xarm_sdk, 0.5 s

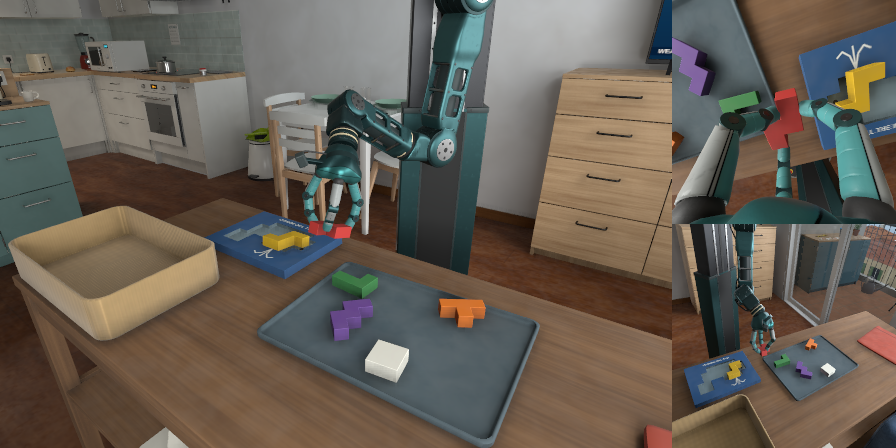R 364 -281 115, 22 -21 -95, -96 -20 -18, 48, tips 0 -13 152, 24 14 153, -48 28 153. Base. Camera 1151 -173 475, -90 -10 -42, -10 99 -2
arm.set_servo_cartesian([364.1, -280.5, 115.3, -169.2, -14.2, -80.9])
arm.set_gripper_position(275)
arm.move_thumb(0.0, -13.1, 152.4)
arm.move_index(24.0, 13.9, 153.2)
arm.move_middle(-48.3, 27.9, 152.5)
base.move(0.0, 0.0, 0.0)

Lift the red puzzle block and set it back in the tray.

arm.set_servo_cartesian([305.9, -360.2, 87.0, -177.4, -5.9, -77.0])
arm.set_gripper_position(189)
arm.move_thumb(0.0, -0.4, 145.9)
arm.move_index(5.4, 3.1, 145.2)
arm.move_middle(-34.4, 20.0, 151.5)
base.move(-0.1, 0.0, 0.0)
